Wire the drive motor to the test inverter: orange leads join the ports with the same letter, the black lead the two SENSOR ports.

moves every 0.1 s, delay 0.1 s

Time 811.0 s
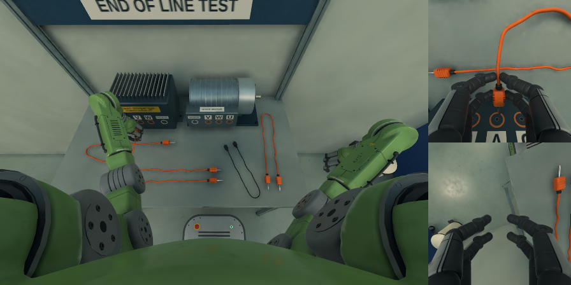C561 R623656309500600500405500530026t518479646i518521646m482521646r482479646e566607259 L403670356500600507400500504002t518506645i518488644m482484646r482514646e434615282 E500561

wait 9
L502498503
L504497506
L504497508499500500500
L502498508
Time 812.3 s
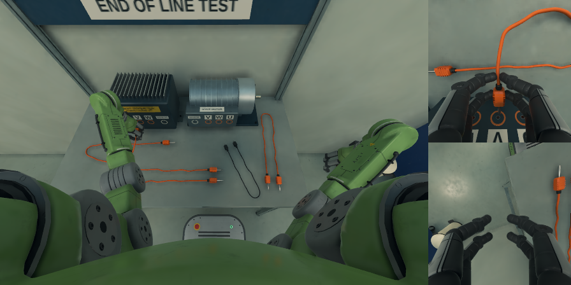C561 R623656309500600500405500530026t518479646i518521646m482521646r482479646e566607259 L404669358500600506400500504002t518506645i518488644m482484646r482514646e434614284 E500561

L501498510
L500499510
L500499511
L500499512
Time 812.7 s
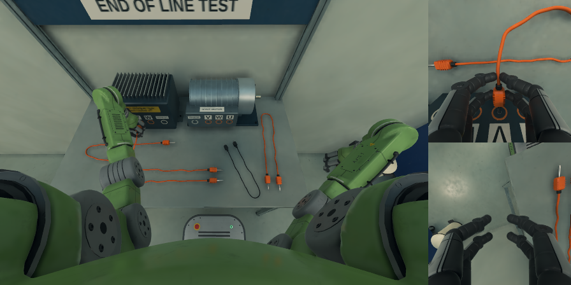C561 R623656309500600500405500530026t518479646i518521646m482521646r482479646e566607259 L404669362500600505400500505002t518506645i518488644m482484646r482514646e433613287 E500561

L500499513
L500499514
L500498515501500500500m500541475
L499499515
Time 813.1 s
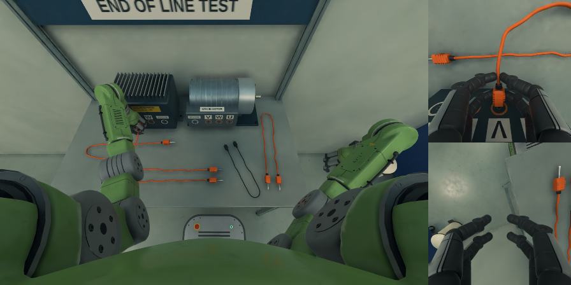C561 R623655309500600500405500530026t518479646i518521646m482521646r482479646e566608260 L404669367500600505400500504002t518506645i518488644m482484646r482514646e432611294 E500561

hold
Lr500461475
L500499503
L500499500
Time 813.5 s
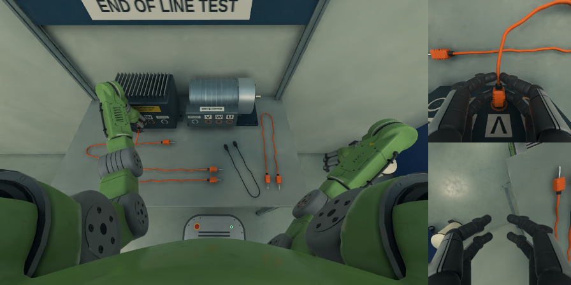C561 R623655309500600500405500530026t518479646i518521646m482521646r482479646e566608261 L404669369500600505400500504002t518506645i518488644m482484646r482514645e432611295 E500561

L500500498
L500500497
hold
hold
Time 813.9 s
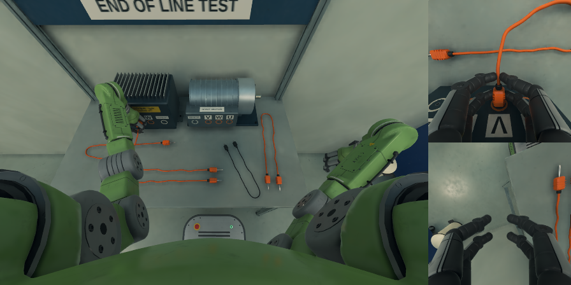C561 R623656309500600500405500530026t518479646i518521646m482521646r482479646e566607259 L404669367500600506400500504002t518506645i518488644m482484646r482514646e432611291 E500561

L500500499i500534479m500540475
L500500500t500484490i500525487m500531484r500470484
Lt500501498i500507497m500512495r500490495
Lt500514501i500492502m500496500r500505500
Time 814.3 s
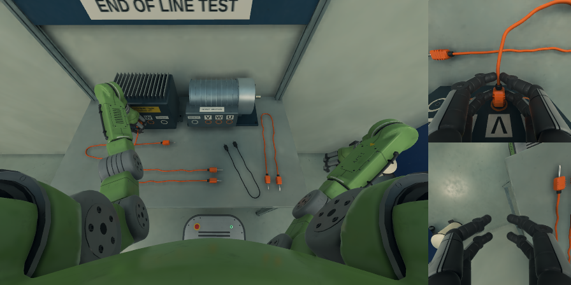C561 R623656309500600500405500530026t518479646i518521646m482521646r482479646e566607259 L404669367500600506400500504002t518506645i518488644m482484646r482514646e432611292 E500561

Lt500515502i500489503m500494501r500507501
L500499500t500513502i500487503m500494501r500507501
L500494499t500505501i500494501
L501487498500501500500t500501500i500499500m500499500r500501500
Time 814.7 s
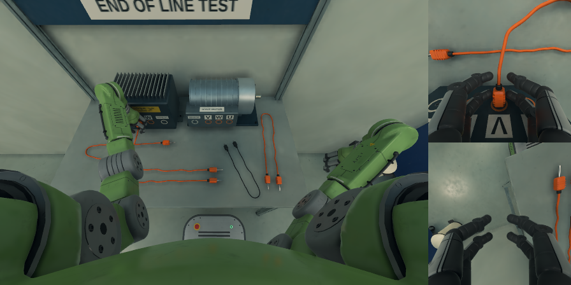C561 R623656309500600500405500530026t518479646i518521646m482521646r482479646e566607259 L404669367500600506400500504028t518522646i518478647m482478647r482522646e432611292 E500561

L503480493500505500500t500499500
L507476488500512500500r500499500
L513482481500521500500
L518492477499528500500
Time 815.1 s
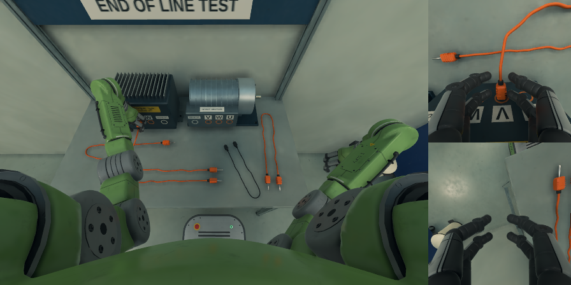C561 R623656309500600500405500530026t518479646i518521646m482521646r482479646e566607259 L406661364501600506401500516028t518522646i518478647m482478647r482522646e434610288 E500561

L520499479499532500500
L521500484499533500500
L520501489499532500500
L520501492499532501500
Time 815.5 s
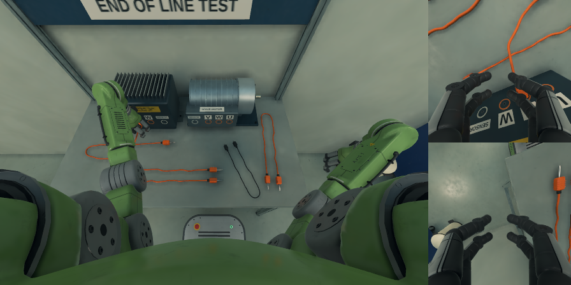C561 R623656309500600500405500530026t518479646i518521646m482521646r482479646e566607259 L414660357502600505418499557028t518522646i518478647m482478647r482522646e438610282 E500561

Re500501500 L520505494499532501500e508494494
L520509494499532500500
L520514496499532500500
L520517498500531500500
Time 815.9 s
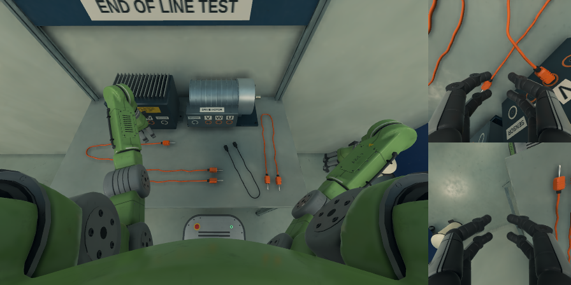C561 R623657309500600500405500530026t518479646i518521646m482521646r482479646e566609259 L423664354503600502452500587028t518522646i518478647m482478647r482522646e441610279 E500561

L519518499500530500500
L517517500500527500500
L512513500500520501500
L508508500500513500500
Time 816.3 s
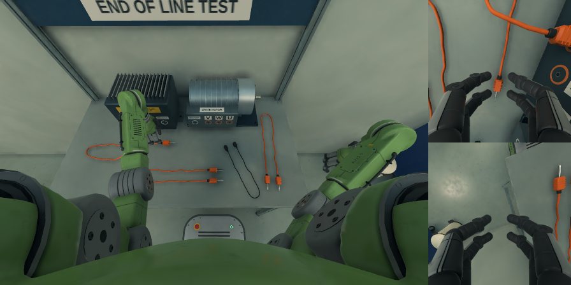C561 R623657309500600500405500530026t518479646i518521646m482521646r482479646e566609259 L429671354503600500487500599028t518522646i518478647m482478647r482522646e443611279 E500561

L503503499501507500500
L501500499
hold
hold
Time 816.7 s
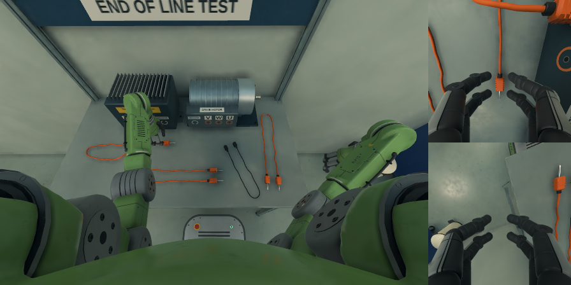C561 R623657309500600500405500530026t518479646i518521646m482521646r482479646e566609259 L432673355503600500500500600028t518522646i518478647m482478647r482522646e444612278 E500561

L499504500
L499509500
L499514500
L500517499
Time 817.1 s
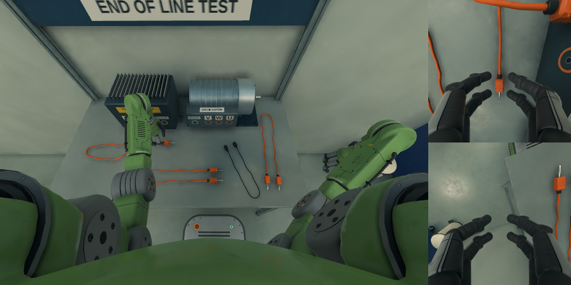C561 R623657309500600500405500530026t518479646i518521646m482521646r482479646e566609259 L431675355503600501499499600028t518522646i518478647m482478647r482522646e444613279 E500561

L500517499
L500515499
L500511499
L499508499t500498500i500503500m500503500r500498500
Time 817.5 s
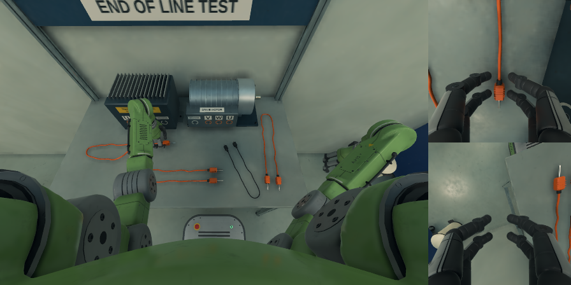C561 R623657309500600500405500530026t518479646i518521646m482521646r482479646e566609259 L432682355503600500499500600028t518522646i518478647m482478647r482522646e444615279 E500561

L499505499t500495500i500505500m500505500r500496500
Li500505500m500505500r500496500
L500500499t500495500i500505500m500505500r500496500
Lt500495500i500505500m500505500r500496500
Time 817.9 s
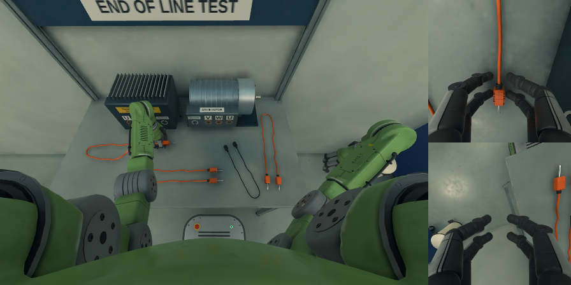C561 R623657309500600500405500530026t518479646i518521646m482521646r482479646e566609259 L431684355503600501499499600018t518517646i518483647m482482647r482518646e444616279 E500561

Lt500495500i500505500m500501500r500500501
Lt500495500i500505500r500501500
Lt500498499i500504498m500507498r500494498
L500499499t500489494i500518491m500522491r500478491
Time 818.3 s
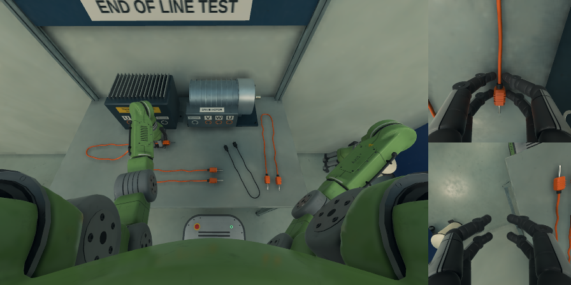C561 R623657309500600500405500530026t518479646i518521646m482521646r482479646e566609259 L432684355503600501499499600006t518511646i518488647m482483647r482518647e444616279 E500561

L500494499t500478488i500532481m500537480r500463481
L500487499t500472482i500539472m500545469r500455470
L499474499t500471481i500540470m500546467r500454468
L499464499i500540471m500545468r500455469
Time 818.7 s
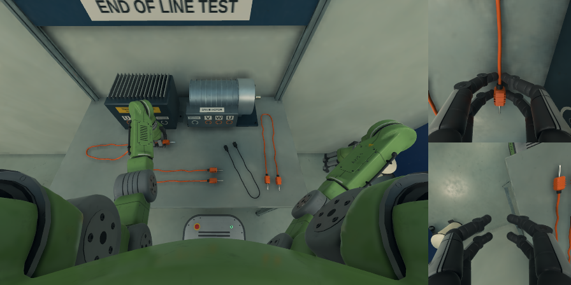C561 R623657309500600500405500530026t518479646i518521646m482521646r482479646e566609259 L432681355503600501499499600002t518509645i518491645m482486646r482516646e444615278 E500561

L500458499t500472482i500539472m500544469r500456470
L500461499
L500469499
L500480499
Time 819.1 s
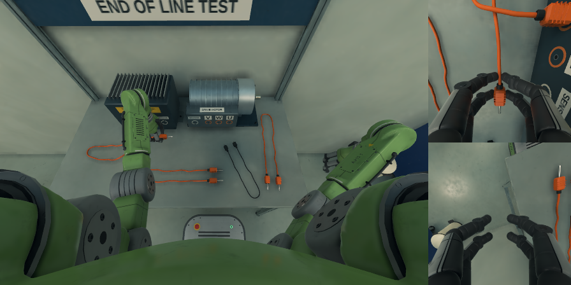C561 R623657309500600500405500530026t518479646i518521646m482521646r482479646e566609259 L432667355503600501499499600002t518509645i518491645m482486646r482516646e444610278 E500561

L499490499m500544470r500456471
hold
hold
hold
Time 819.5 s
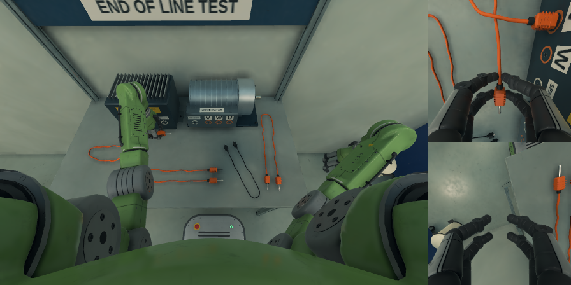C561 R623657309500600500405500530026t518479646i518521646m482521646r482479646e566609259 L432661355503600501499499600002t518509645i518491645m482486646r482516646e444608279 E500561

L506499498500496500500
L513499497500490500500
L526500496500481499500i500538473
L536500495500474499500
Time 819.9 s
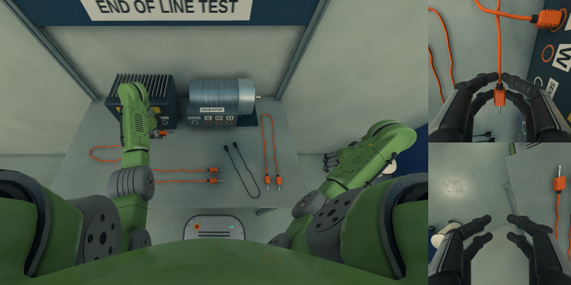C561 R623657309500600500405500530026t518479646i518521646m482521646r482479646e566609259 L435661354503600501490499599002t518509645i518491645m482486646r482516646e446609278 E500561

L545499495500468499500
L549499495500465499500
Re500501500 L550499495500464499500e514506496
L550500496500464499500
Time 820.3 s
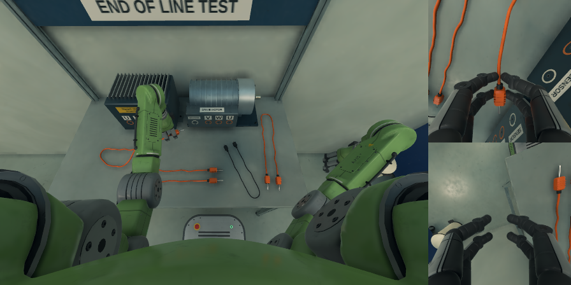C561 R623657309500600500405500530026t518479646i518521646m482521646r482479646e566609259 L454661353503600503447499585002t518509645i518491645m482486646r482516646e452613275 E500561

L550502497500463499500
L549504499500463499500
L548507502501465499500
L545511504501467499500
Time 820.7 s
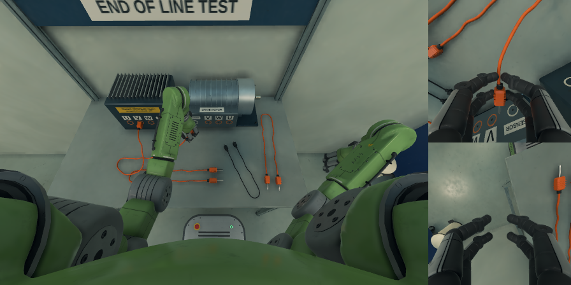C561 R623657309500600500405500530026t518479646i518521646m482521646r482479646e566609259 L474663352501600504412499547002t518509645i518491645m482486646r482516646e458616277 E500561

L539513506501471498500
L533514507501475498500
L524511506500482499500
L515507504500488499500
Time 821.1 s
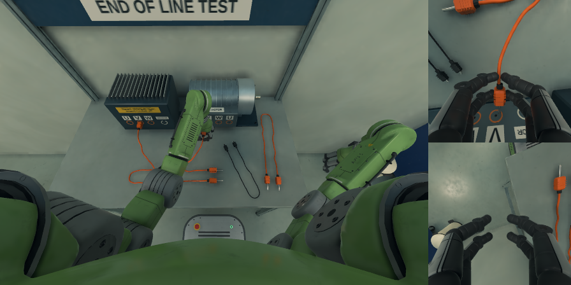C561 R623657309500600500405500530026t518479646i518521646m482521646r482479646e566609259 L490668355500600505400499510002t518509645i518491645m482486646r482516646e464619281 E500561

L506503501501494499500
hold
hold
hold
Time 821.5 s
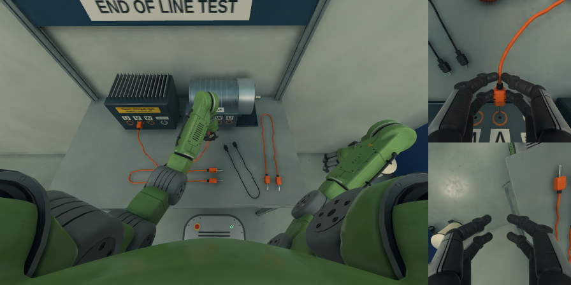C561 R623657309500600500405500530026t518479646i518521646m482521646r482479646e566609259 L493670356500600505400500502002t518509645i518491645m482486646r482516646e465619281 E500561

hold
hold
L499500500
L498500500
hold
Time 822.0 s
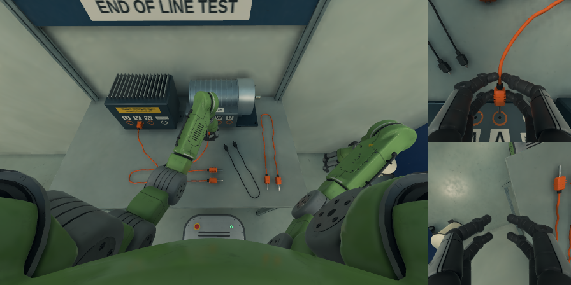C561 R623657309500600500405500530026t518479646i518521646m482521646r482479646e566609259 L493670356500600505400500502002t518509645i518491645m482486646r482516646e465619281 E500561

hold
hold
L499499503
L499499507500499500500
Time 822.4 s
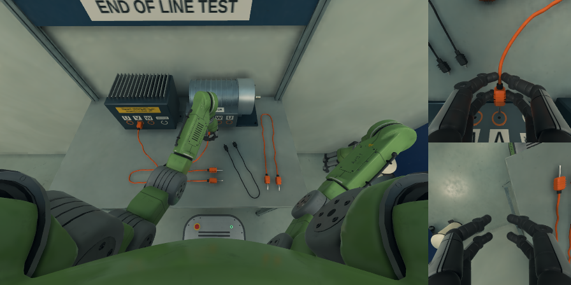C561 R623657309500600500405500530026t518479646i518521646m482521646r482479646e566609259 L493670356500600505400500502002t518509645i518491645m482486646r482516646e465619282 E500561

L499499509
L499499509
L498499509
L498499510
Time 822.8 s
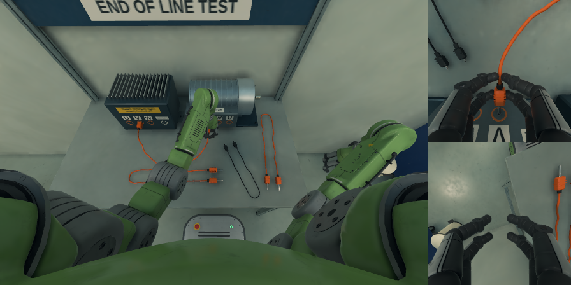C561 R623657309500600500405500530026t518479646i518521646m482521646r482479646e566609259 L493670360500600505400500501002t518509645i518491645m482486646r482516646e465618285 E500561

L499499511
L499499512m500544470
L498498514
L498499514
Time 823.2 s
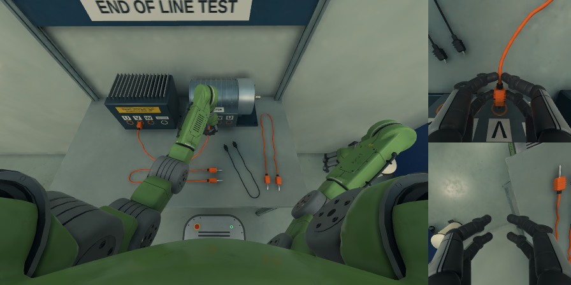C561 R623657309500600500405500530026t518479646i518521646m482521646r482479646e566609260 L493670365500600505400500501002t518509645i518491645m482486646r482515646e466616291 E500561

L498499515
L498499515
L498499511
hold
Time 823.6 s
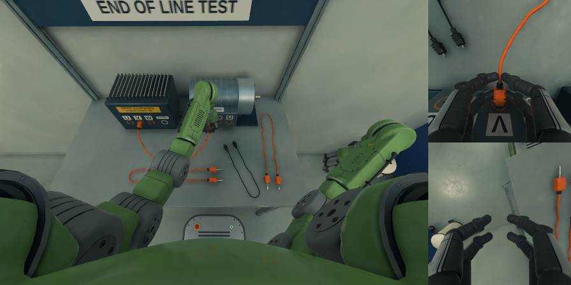C561 R623657309500600500405500530026t518479646i518521646m482521646r482479646e566609260 L493670369500600504400500501002t518509645i518491645m482486646r482515646e467614294 E500561

L498499504
L498499501
L498500499
L498500498
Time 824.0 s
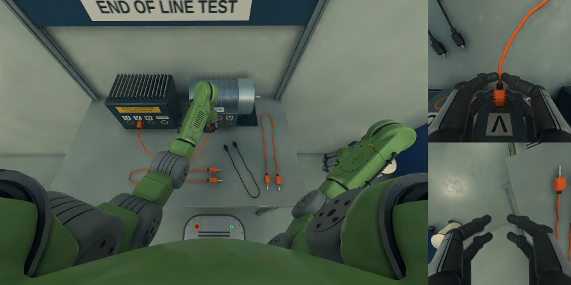C561 R623657309500600500405500530026t518479646i518521646m482521646r482479646e566609260 L493670367500600505400500501002t518509645i518491645m482485646r482515646e467615292 E500561

L498500498
hold
hold
hold
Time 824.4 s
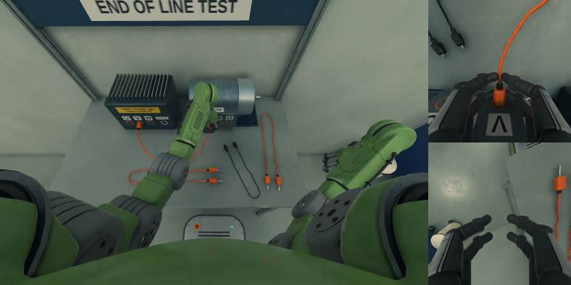C561 R623657309500600500405500530026t518479646i518521646m482521646r482479646e566609259 L493670367500600505400500502002t518509645i518491645m482485646r482515646e466615291 E500561

Lt501473483m500543471r500457472
Lt501481489i500528482m500534480r500466481
L498500499t500498497i500507496m500512494r500488494
Lt500511501i500490501m500495500r500504500
L499500499t500513502i500487502m500493500r500506500
L499499499t501512503i500485503m500494501r500507501
